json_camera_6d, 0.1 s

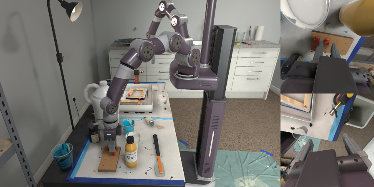R 92 -291 1660, 1 91 41, -38 -38 84, 94. L -130 254 881, 1 92 40, -5 40 -91, 25. Base. Camera 648, -2 -91 -41
{"right": {"position": [0.092, -0.291, 1.660], "rotation": [-0.925, 0.169, -0.341, -0.380, -0.377, 0.845], "gripper": 0.094}, "left": {"position": [-0.130, 0.254, 0.881], "rotation": [0.999, 0.009, -0.051, -0.050, 0.403, -0.914], "gripper": 0.025}, "base": [0.000, 0.000, 0.000]}

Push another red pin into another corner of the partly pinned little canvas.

{"right": {"position": [0.092, -0.291, 1.660], "rotation": [-0.925, 0.169, -0.341, -0.380, -0.377, 0.845], "gripper": 0.094}, "left": {"position": [-0.129, 0.266, 0.887], "rotation": [0.999, 0.011, -0.052, -0.052, 0.402, -0.914], "gripper": 0.025}, "base": [0.000, 0.000, 0.000]}
